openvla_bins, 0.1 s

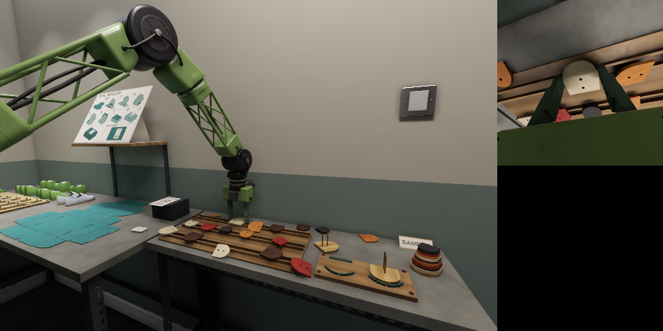R -39 218 878, 2 99 14, 89 4 -45, 59. Base. Camera 357, -2 -99 -14

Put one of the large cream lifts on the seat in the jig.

129 126 127 128 131 128 124 128 128 128
